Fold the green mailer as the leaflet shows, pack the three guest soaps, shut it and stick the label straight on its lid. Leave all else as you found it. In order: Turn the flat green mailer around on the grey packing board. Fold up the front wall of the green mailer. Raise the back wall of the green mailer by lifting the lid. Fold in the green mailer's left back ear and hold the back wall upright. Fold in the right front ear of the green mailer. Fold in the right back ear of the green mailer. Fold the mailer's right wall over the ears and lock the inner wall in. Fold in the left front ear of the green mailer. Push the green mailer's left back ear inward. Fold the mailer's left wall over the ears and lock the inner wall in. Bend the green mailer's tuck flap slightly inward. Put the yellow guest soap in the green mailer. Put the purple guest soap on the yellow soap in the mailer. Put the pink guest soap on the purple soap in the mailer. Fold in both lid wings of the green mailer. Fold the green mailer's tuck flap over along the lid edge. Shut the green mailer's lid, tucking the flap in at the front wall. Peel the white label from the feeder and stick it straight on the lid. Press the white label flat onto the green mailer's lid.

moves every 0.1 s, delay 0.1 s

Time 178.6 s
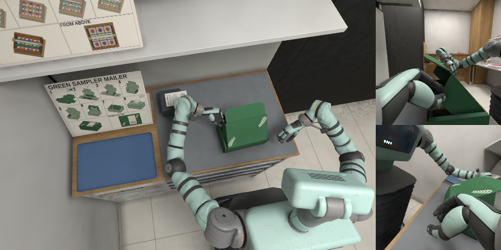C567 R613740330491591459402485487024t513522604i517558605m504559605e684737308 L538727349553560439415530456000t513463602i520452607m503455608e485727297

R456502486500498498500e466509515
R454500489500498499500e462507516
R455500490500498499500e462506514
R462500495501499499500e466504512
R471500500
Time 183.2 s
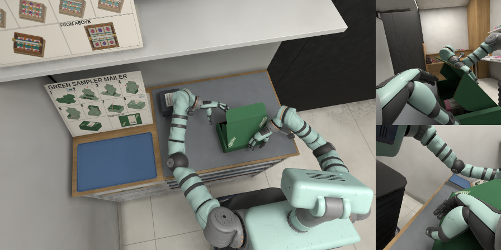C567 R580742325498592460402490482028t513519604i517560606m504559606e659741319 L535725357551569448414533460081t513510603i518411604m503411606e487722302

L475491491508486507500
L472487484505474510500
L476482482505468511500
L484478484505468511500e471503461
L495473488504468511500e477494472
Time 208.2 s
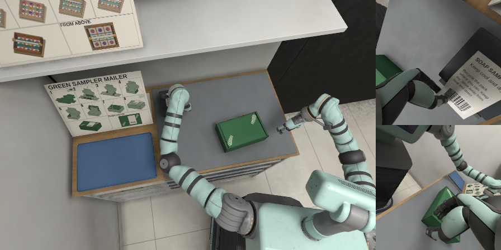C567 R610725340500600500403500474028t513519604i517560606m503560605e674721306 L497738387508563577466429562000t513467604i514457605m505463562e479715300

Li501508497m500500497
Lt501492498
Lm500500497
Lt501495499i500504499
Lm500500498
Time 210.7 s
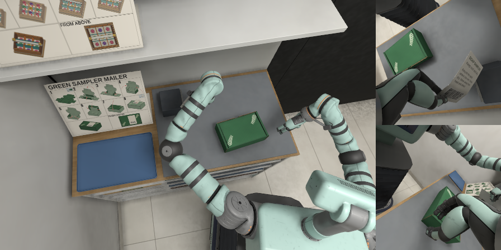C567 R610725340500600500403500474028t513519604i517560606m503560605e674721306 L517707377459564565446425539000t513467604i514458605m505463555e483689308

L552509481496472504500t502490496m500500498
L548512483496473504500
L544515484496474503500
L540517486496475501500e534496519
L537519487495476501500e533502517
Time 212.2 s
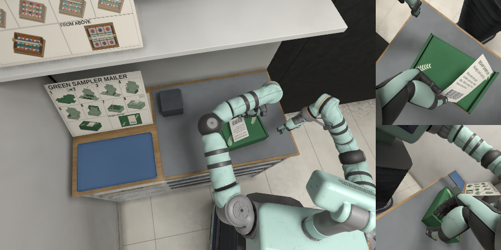C567 R610725340500600500403500474028t513519604i517560606m503560605e674721306 L561725358421560490440420493000t513468605i514460604m505462554e518678327

R472500486512500505500 L500508501503495505500
R469500486513500506500 L500508502503495505500
R469501486514499507500e474525492 L500508501502496504500
R469501486513499507500e474525490 L500508499501498502500
R469501486513500506500e483517492 L500507499
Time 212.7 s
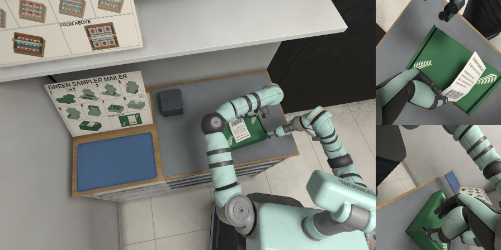C567 R595725335491597521404497473034t512516604i517563605m503563605e664731303 L561729359417555486447416484000t513468605i515460605m505463556e521679328

R469501485513500506500e491510494 L501504499
R470501485514500507500e494508496 L502503499501499500500
R470501486514499507500e495506497 L503504500501498500500
R470501487513499507500e495504498 L503505500500497500500
R470501487513500507500e495502499 L503505500500497500500
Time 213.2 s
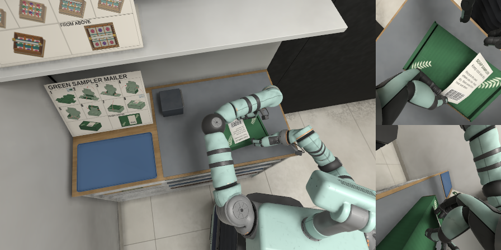C567 R577727329480587545404493472034t512516604i517563605m503563605e658737301 L562733359417554484448416483000t513468605i515460605m505463556e522682328

R477501489510500505500e497501499 L503505500500498500500
R490499494505499502500e499500499 L502504500500498500500
R498498498e501501499 L501502500500498500500
R501499499500500501500e501502499 L501501499
R501499499 L501500499
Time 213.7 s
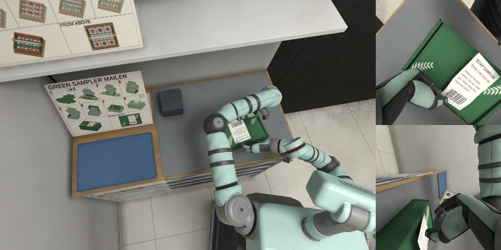C567 R567727326475578557405491470034t512516604i517563605m503563605e656737301 L563736359418554480449416481000t513468605i515460605m505463556e524684329

L501499499
hold
hold
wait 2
R502498498 L500499499500499500500
hold
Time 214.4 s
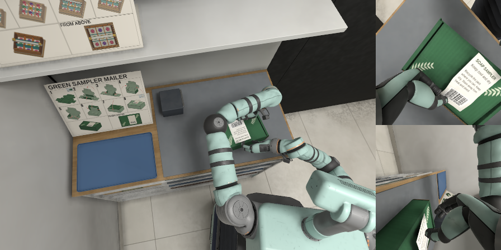C567 R567727326474578557405491470034t512516604i517563605m503563605e656737300 L563737359418554480449416481000t513468605i515460605m505463556e524684329

L501498498
hold
hold
R497503507e503495503 L500498500
R495507515e505492505 L500498500500499500500
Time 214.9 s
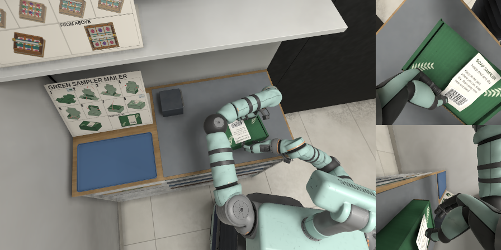C567 R567727325474578557405491470034t512516604i517563605m503563605e657737300 L563737359418554479449416480000t513468605i515460605m505463556e524684329

R495508517e502495503 L501499500500498500500
R495508516 L501499500501498500500
R496509510
R498509504e503501499
R500509501e506498501
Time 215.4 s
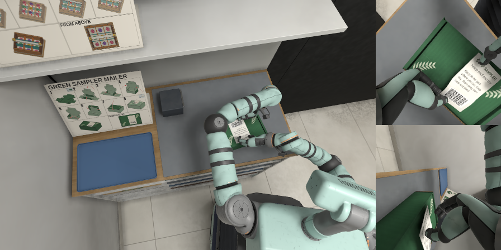C567 R564732334474578557405491470034t512516604i517563605m503563605e657736301 L563737360419554478450416478000t513468605i515460605m505463556e524684329

R501509500e506500500
R500508499e504502499
R500505499e502503498 L500498499
R501504498e501504497
R501505499
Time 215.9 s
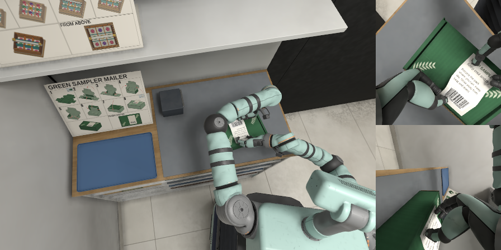C567 R564737334474578557405491470034t511517604i517563605m503563605e660736301 L563737360419554478450416478000t513468604i515459605m505463556e524684329

R500505500t503499501
Rt505499501i501499501
hold
Rt507499501i502499501
hold
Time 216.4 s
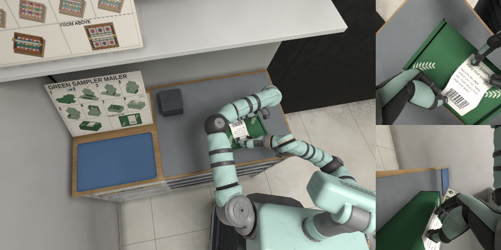C567 R564737334474577558405490470033t509517604i516562605m503563605e660736301 L563737359419554478450416478000t513468604i515459605m505463556e524684329

Rt508499501
Rt509499500i503500500 L499499500
hold
Rt510499500
hold
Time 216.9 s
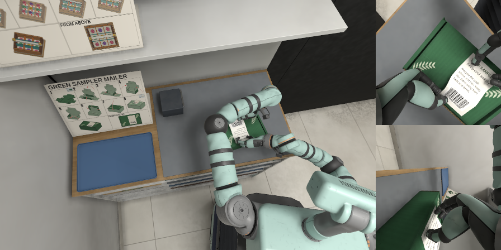C567 R564737334473577558405490470034t510517604i517563605m503563605e660736301 L563737360419554478450416478000t513468604i515459605m505463556e524684329

Rt510499501
hold
Rt511499501 L499498499t501497499i500501500
Ri503499501 L498496499t500501500i500499500
Rt512498501 L497494499
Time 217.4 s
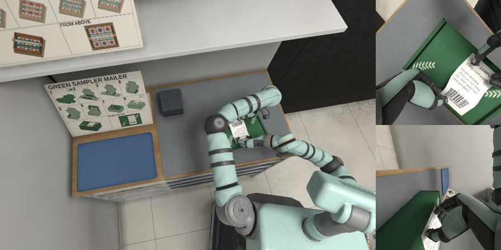C567 R564737334474577558405490470033t510517604i518563605m503563605e660736301 L563737360419554478450416478000t513468604i514458605m505463556e524684329

Rt512498500 L497494498t500502500i500499500
Ri502499500 L497495498t500502500i500498501
Rt512498500 L497496499t500503500
R500504499 Lt500509500i498489500m500500503
R500499499t513498500 Lt500510499i498489498m500500505
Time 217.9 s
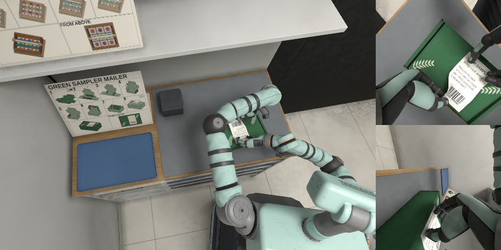C567 R564737334474577558405490470033t511517604i518562606m503563605e660736301 L562735359419554478450416478001t513472605i514454606m505463556e523682329

R499496501 Lt500507499i498489497m500500505
R499495504i499500500 Lt500501500i499492498m500501503
R497495510 Lt500497501i499495499m500500502
R494497518t504500500 L501498499t500495501i499498500
R492499521t499500500 Lt500496500
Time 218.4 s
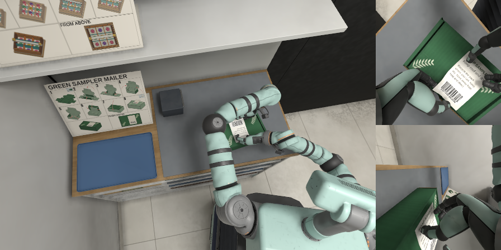C567 R563735338474578557405491470035t523515604i519562606m503563605e658734303 L561735359419554478450416478013t513478605i513442604m505464561e523682328

R493501518t497500500e496488506 Li499502501
R496502510t496500500e501489506
R499503504t497500500 L501499498i500504501
R501505500t496500500 L501499498i500504501
R501508499t496500500 Li500504500
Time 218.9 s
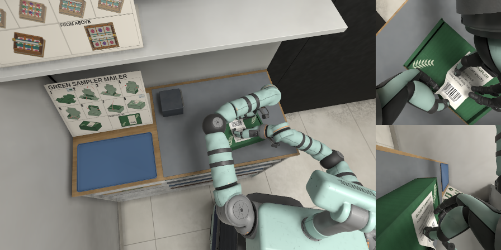C567 R561736345474578557405491470033t517516604i518562606m503563605e657729305 L561735359419554478450416478009t513475604i512443605m505464562e523682328

R500508500t498499500 L500499498i500503500
Li500503500
R500505501t502499501i500501500 L500500499
hold
Rt503499501i501502500
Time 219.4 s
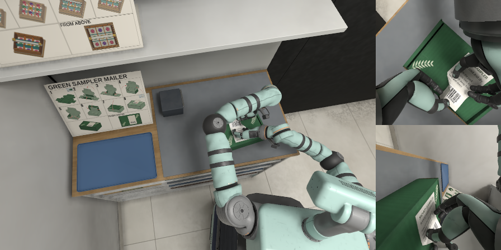C567 R561737344474577558405490470033t510517604i517561605m503563605e657730305 L562735359419554478450416478007t513475604i513448605m505464562e523682328

Rt504498501 L499499500i499500500
Rt505498501 L499499501
L498499504i500499500
Rt506497501 L496499507
L495498510i499500499
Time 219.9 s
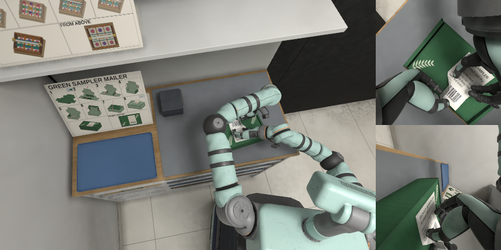C567 R561738345474577558405491470032t510517605i517562605m503563605e657730305 L561735359419554478450416479007t513475604i513446606m505464562e523683329

Rt507497500 L495498512
Rt508497500i502502501 L495498514
Rt510498500 L494496515
Ri503501501 L494493514
Rt511500500 L496489511
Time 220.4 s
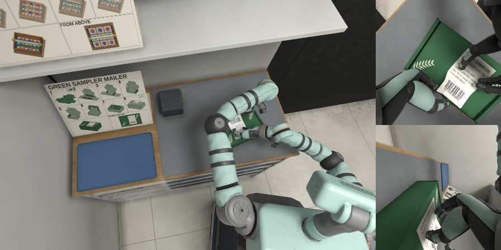C567 R561738345474577558405490470036t509515604i516563605m503563605e657730305 L559734366419554477450416479008t513475604i513445605m505464562e525684329

L498489507i499502500
Rt512501500 L499493504i499503499
Rt512502500i503500500 Li499505499
Rt513502500i503500500 Li500501500
Rt513503500
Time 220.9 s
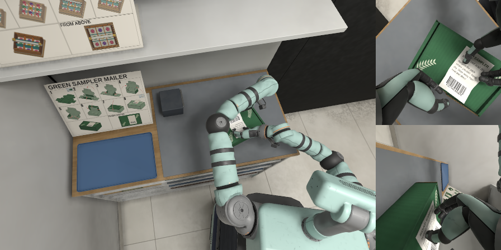C567 R561737345474577558405490470036t510514604i517563606m503563605e657730305 L559732369419554478450416479007t513475604i513447605m505464562e526683329

R500502498t513503500 L498498500
R500497498t514503500 L497498504
R499494502499499499500t513504500 L496497506
R497493509499498500500i500499500 L497495506
R494494516500496501500i498500500e493487505 L497493505500500500500
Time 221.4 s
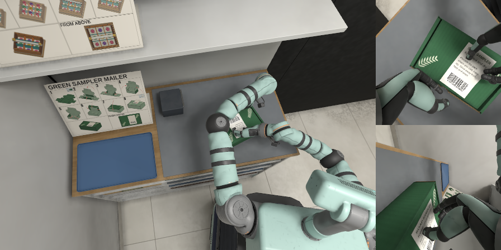C567 R561736347474578557405491469034t520516605i520563606m503563605e657728306 L557731371419554478450416479007t513475604i513447605m505464562e526683329

R491496524500494500500e490480508 L498493503
R491496525500494500500t494500500e486482507 L499494501
R493497521500495501500t490498500e485489504
R496500514t490498500
R499505505501499500500
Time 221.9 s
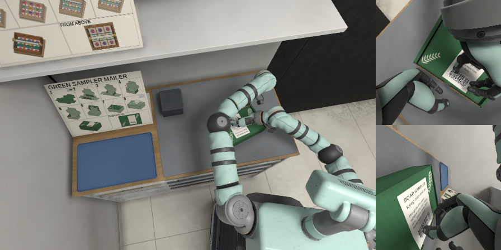C567 R556735359468578554409490460033t517517604i518563606m503563605e651720309 L556729373419554478450416479007t513475604i513447605m505464562e527682329

R501508499
R501508498
R502506497 L501500496503499498500
R503504494 L501501491508499493500
R506503488i501499500 L501501488512499489500
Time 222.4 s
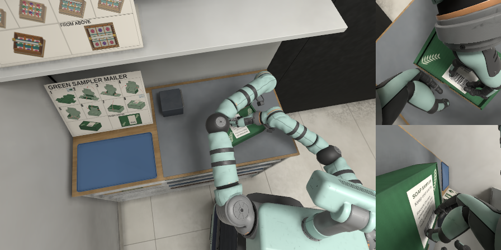C567 R556738359468577555409491460033t510517604i517563606m503563605e650722309 L557730372421557479448418475007t513475604i513446605m505464562e526682329

R509502481t504499501 L501501487513498488500
R512502476 L501502487512498488500
R514501473t505499501 L501502487512498488500
R514502472t506500501 L501503490510498490500
R514502472t507500500i502499499 L501506493507499493500e485513494
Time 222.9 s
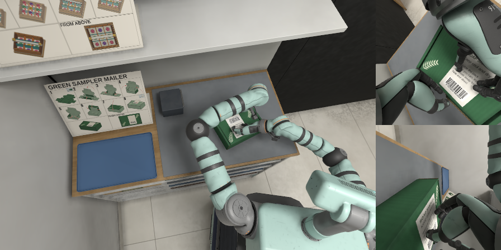C567 R561737348468577555409491460034t509516605i516563606m503563605e658725307 L557732366437577493432440457007t513475604i513446605m505464562e507684324

R512499477t508500500 L501508496
R508494485i503499500 L501508498501500499500
R507488487t508499500 L501507499
R509482480i500500501 L500505499
R512480473t498500500 L499503498
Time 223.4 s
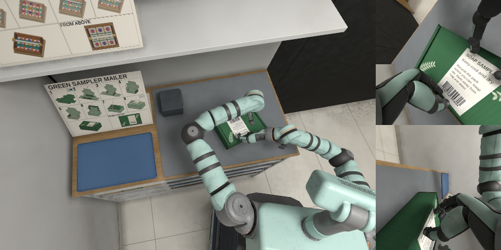C567 R566734338468578554409491460034t517516605i519562605m503563605e665726306 L558737365441581496430446454006t513475604i513448605m505464562e502689322

R514480471t496500500i498500500 L497502496i500497501
R512484477t496500500i499500500 L493502495
R505492489 L490502494i499495501
L487501493i499494501
Rt499500500 L484501492i499493501
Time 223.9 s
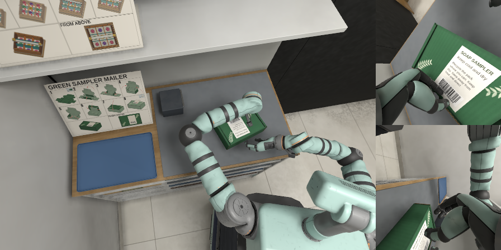C567 R571727327468578555409491460034t514516605i518562606m503563605e671721306 L555737363441581497429446454005t513475604i513450604m505464562e500689321

R500499499 L484501492
L485501492i499493502
L486501493i499493502
L489502494i499492502
L492502496
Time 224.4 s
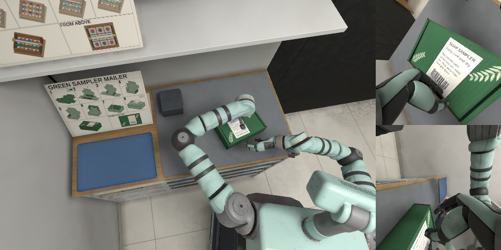C567 R571727327468578554409491460034t513516605i518562606m503563605e671721306 L547737360441581497429447454006t513475604i513448605m505464562e493688316

hold
L497503498i499492502
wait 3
Li499491501
R498499500
hold
hold
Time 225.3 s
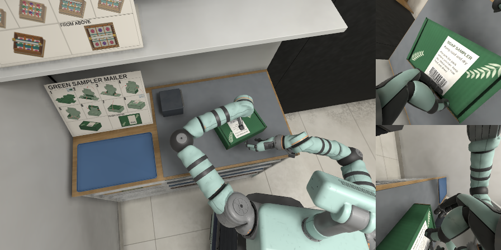C567 R571727327468578554409491460034t513516605i518562606m503563605e671721306 L546737359441581497429447454007t513475604i513447605m505464562e492688315

Li499491502
hold
R503497501499501500500t500498500i500503500m500502500 L498501499t499504500i499487502
R521490511492509497500t500493500i500508500m500507500 L497490501t500509500i500480501
R540483522485517494500e525473502 L494478502500498500500t500514500i500473499
R548479526483520492500e528466500 L489470502501492497500t500511500i500482498
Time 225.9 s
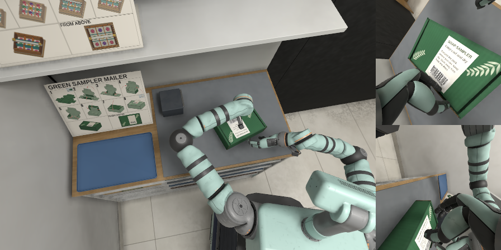C567 R577725331476583550405491469042t513512605i518567606m503567605e674719307 L545734360441581496430446454019t513480604i512434606m505464562e492687315

R550478526483521492500e527463499 L482469499503486493500i500500499
R550479526483521492500e524463497 L474474496504481490500i500508500
R545481525483520493500e519468496 L470481495505478488500i500509501
R528487515490512496500 L469484496505477487500i500505500
R510495504497504498500 L469485495505477487500
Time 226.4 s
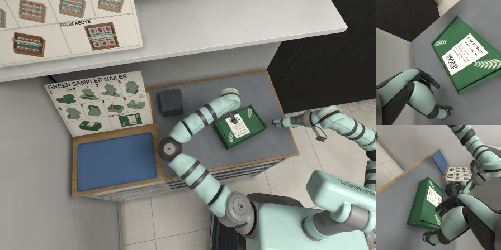C567 R604715343501597525400499508048t513509605i518570606m503569605e688699305 L533721359459590485441462429029t513489604i513431605m505464562e482680305

L469485494505477488500
R500499499 L469485494505476488500
L470485494505476487500
L472486493504479488500
L483491495503487493500
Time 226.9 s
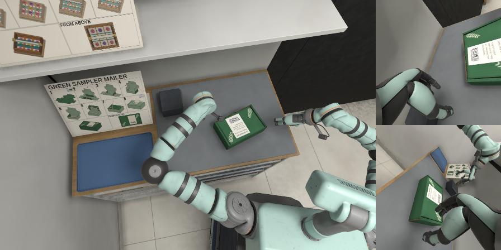C567 R605715344502597524400500509048t513509605i518570606m503569605e688697305 L517714357491598482471481406029t513489604i513433605m505464562e470674286

hold
hold
hold
L501498499
hold
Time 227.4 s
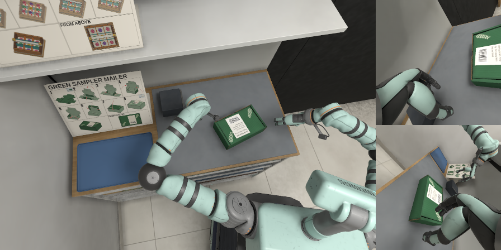C567 R605715344502597524400500509048t513509605i518570606m503569605e688697305 L514713357496599483478483404029t513489604i513433605m505464562e469673280

L501498498
R502499498 L502498498
R502499498
L501498498
hold
